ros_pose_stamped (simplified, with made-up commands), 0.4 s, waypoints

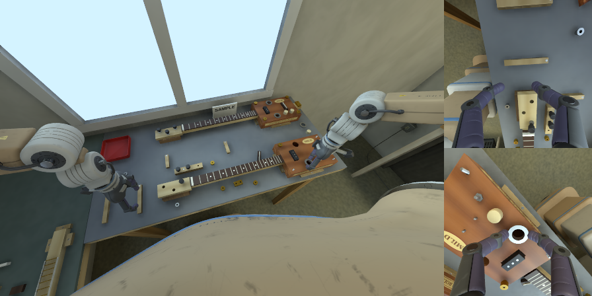R 277 -466 66, 0 0 -100, -72 69 0, 31, tips 0 -24 146, 0 24 146. L 296 250 102, 0 0 -100, 100 0 0, 47, tips 0 32 146, 0 -32 146. Base. Head -14 57. Camera 83 -19 647, 52 -13 -84, -25 -97 0
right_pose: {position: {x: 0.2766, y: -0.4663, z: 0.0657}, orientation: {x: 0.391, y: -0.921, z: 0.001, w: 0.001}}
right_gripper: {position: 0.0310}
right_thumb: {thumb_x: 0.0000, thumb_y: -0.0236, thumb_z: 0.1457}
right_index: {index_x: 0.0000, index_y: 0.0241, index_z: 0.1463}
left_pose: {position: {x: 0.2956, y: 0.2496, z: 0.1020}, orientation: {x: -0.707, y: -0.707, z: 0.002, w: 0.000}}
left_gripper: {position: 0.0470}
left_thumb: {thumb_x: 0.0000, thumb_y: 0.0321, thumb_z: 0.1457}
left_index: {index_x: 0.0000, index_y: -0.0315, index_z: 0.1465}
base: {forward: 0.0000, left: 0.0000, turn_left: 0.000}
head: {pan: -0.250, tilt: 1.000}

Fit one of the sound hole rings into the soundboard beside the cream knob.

right_pose: {position: {x: 0.2760, y: -0.4666, z: 0.0733}, orientation: {x: 0.389, y: -0.921, z: 0.001, w: 0.002}}
right_gripper: {position: 0.0368}
right_thumb: {thumb_x: 0.0000, thumb_y: -0.0242, thumb_z: 0.1458}
right_index: {index_x: 0.0000, index_y: 0.0246, index_z: 0.1464}
left_pose: {position: {x: 0.2951, y: 0.2495, z: 0.1022}, orientation: {x: -0.706, y: -0.709, z: -0.001, w: 0.000}}
left_gripper: {position: 0.0475}
left_thumb: {thumb_x: 0.0000, thumb_y: 0.0325, thumb_z: 0.1454}
left_index: {index_x: 0.0000, index_y: -0.0323, index_z: 0.1464}
base: {forward: 0.0001, left: -0.0004, turn_left: -0.001}
head: {pan: -0.249, tilt: 1.000}
